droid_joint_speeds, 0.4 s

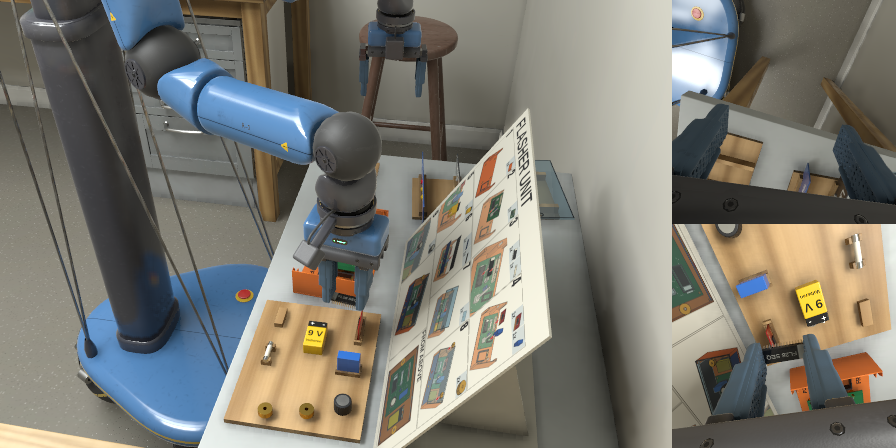R joints 30 11 85 0 -96 -112, 446 -429 95, 0 0 -100, -99 15 0, 35. L joints -15 3 99 0 -102 -67, 443 118 119, -1 0 -100, 99 13 0, 94. Torso joints 807. Base. Camera 542 -1037 695, -14 77 -62, 98 18 0

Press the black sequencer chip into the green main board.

[-0.43, -0.38, 0.48, 0.00, -0.10, 1.95, 1.00, 0.00, 0.00, 0.00, 0.00, 0.00, 0.00, 0.00, 0.000, 0.000, 0.000, 0.000]
